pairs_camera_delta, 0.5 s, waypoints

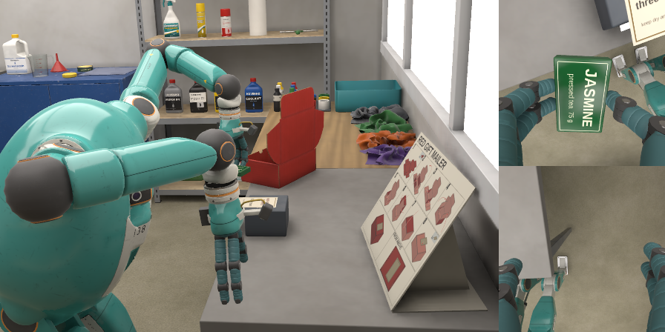R -22 194 1077, 16 95 28, -13 31 -94, 126, tips 0 -75 145, 12 74 147, -12 74 147. L -47 3 1735, 5 95 30, -51 28 -81, 50, tips 0 33 145, 12 -34 147, -12 -34 146. Base. Camera 1463, -4 -95 -30

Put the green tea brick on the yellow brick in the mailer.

R: position x=+1 y=-1 z=+0 rotation rx=-0.1 ry=+0.0 rz=+0.0 thumb thumb_x=+0 thumb_y=+0 thumb_z=+0 index index_x=+0 index_y=+0 index_z=+0 middle middle_x=+0 middle_y=+0 middle_z=+0 | L: position x=-10 y=-39 z=+124 rotation rx=+0.6 ry=+2.5 rz=+0.8 grip=-15 thumb thumb_x=+0 thumb_y=-16 thumb_z=-4 index index_x=+0 index_y=+15 index_z=-3 middle middle_x=+0 middle_y=+14 middle_z=-3 | base forward=+0 left=+0 turn_left=+0.0
